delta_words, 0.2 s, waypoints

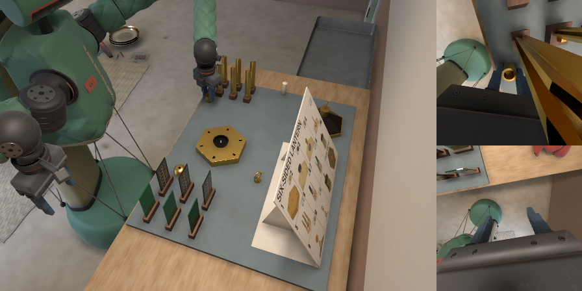R -393 644 423, 0 100 0, -30 0 -96, 72. L -70 880 1039, 0 100 0, 73 0 -68, 28. Base. Camera 918, -3 75 66, 100 3 0

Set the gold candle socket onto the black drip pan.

R right 0 L up 11 close 28 B500500500
